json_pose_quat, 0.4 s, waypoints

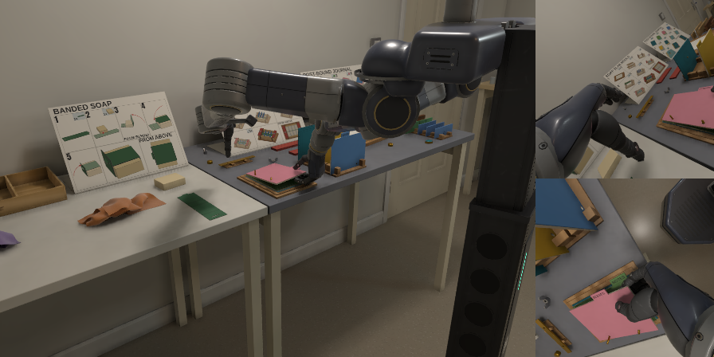R 527 -140 50, 89 -2 -46, -45 -18 -87, 13, tips 15 33 124, 21 62 125, 4 60 125, -12 60 121, -27 60 109. L 644 62 193, 30 -43 -85, -48 70 -53, 96, tips 15 12 123, 21 -106 124, 4 -106 125, -13 -107 122, -28 -104 102. Base. Camera -256 995 583, 58 -72 -38, -78 -62 -2
{"right": {"position": [0.527, -0.140, 0.050], "rotation": [0.328, -0.652, 0.550, -0.406], "gripper": 0.013, "thumb": [0.015, 0.033, 0.124], "index": [0.021, 0.062, 0.125], "middle": [0.004, 0.060, 0.125], "ring": [-0.012, 0.060, 0.121], "little": [-0.027, 0.060, 0.109]}, "left": {"position": [0.644, 0.062, 0.193], "rotation": [0.081, -0.286, 0.918, -0.262], "gripper": 0.096, "thumb": [0.015, 0.012, 0.123], "index": [0.021, -0.106, 0.124], "middle": [0.004, -0.106, 0.125], "ring": [-0.013, -0.107, 0.122], "little": [-0.028, -0.104, 0.102]}, "base": [0.000, 0.000, 0.000]}

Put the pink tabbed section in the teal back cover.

{"right": {"position": [0.506, -0.141, 0.044], "rotation": [0.325, -0.649, 0.572, -0.382], "index": [0.021, 0.061, 0.125], "middle": [0.004, 0.061, 0.125], "ring": [-0.012, 0.062, 0.122], "little": [-0.027, 0.062, 0.109]}, "left": {"position": [0.644, 0.062, 0.194], "rotation": [0.082, -0.286, 0.918, -0.261]}}
